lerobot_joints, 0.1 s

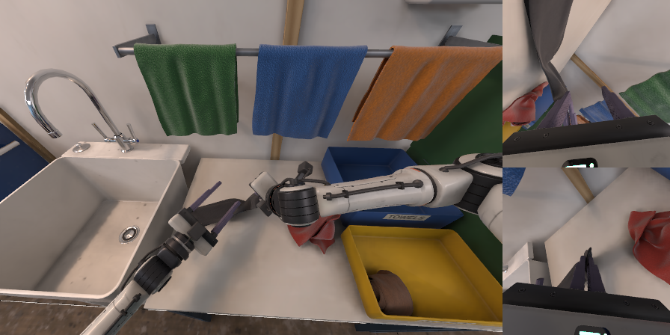R joints 78 30 -99 124 31 -78 145, 472 -30 916, 63 19 -75, -47 -67 -57, 7. L joints -15 28 -25 117 -5 0 165, 464 77 919, 84 -55 0, 43 66 61, 76. Torso joints 386. Base. Head 0 45. Camera 151 0 1358, 71 0 -71, 0 -100 0
{"right_j1.pos": 77.8, "right_j2.pos": 29.8, "right_j3.pos": -98.7, "right_j4.pos": 124.1, "right_j5.pos": 31.5, "right_j6.pos": -78.2, "right_j7.pos": 145.5, "right_grip.pos": 5, "left_j1.pos": -15.2, "left_j2.pos": 28.0, "left_j3.pos": -25.4, "left_j4.pos": 117.0, "left_j5.pos": -5.0, "left_j6.pos": -0.1, "left_j7.pos": 164.6, "left_grip.pos": 59, "t1.pos": 386.3, "forward.pos": 0.0, "left.pos": 0.0, "turn_left.pos": 0.0, "pan.pos": 0.0, "tilt.pos": 45.1}

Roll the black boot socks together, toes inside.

{"right_j1.pos": 77.5, "right_j2.pos": 30.3, "right_j3.pos": -98.1, "right_j4.pos": 124.2, "right_j5.pos": 29.7, "right_j6.pos": -76.6, "right_j7.pos": 145.7, "right_grip.pos": 6, "left_j1.pos": -15.2, "left_j2.pos": 27.8, "left_j3.pos": -25.3, "left_j4.pos": 116.7, "left_j5.pos": 10.7, "left_j6.pos": 0.3, "left_j7.pos": 173.8, "left_grip.pos": 59, "t1.pos": 386.2, "forward.pos": -0.1, "left.pos": 0.0, "turn_left.pos": 0.0, "pan.pos": 0.1, "tilt.pos": 45.1}
